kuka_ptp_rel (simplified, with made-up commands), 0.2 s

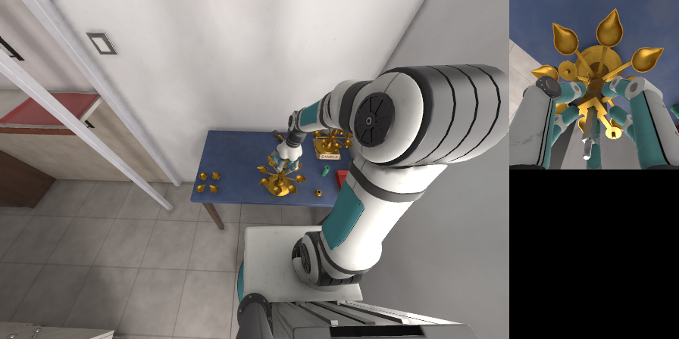R joints -3 10 127 8 43 101, 464 45 200, 0 10 -100, -24 -97 -9, 43, tips 0 -30 147, 28 -9 147, 17 24 147, -17 24 147, -28 -9 147. Torso joints 692. Base. Camera 12 186 846, 55 -1 -84, -1 -100 0

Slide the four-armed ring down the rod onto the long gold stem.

PTP_REL {A1 0.07, A2 -1.77, A3 -0.51, A4 -0.32, A5 2.27, A6 0.38}
GRIP(58.8)
SET_thumb({thumb_x 0.0, thumb_y -8.0, thumb_z 0.0})
SET_index({index_x 6.8, index_y -2.2, index_z 0.0})
SET_middle({middle_x 4.1, middle_y 5.8, middle_z 0.0})
SET_ring({ring_x -4.1, ring_y 6.1, ring_z 0.0})
SET_little({little_x -8.1, little_y -2.1, little_z -0.2})
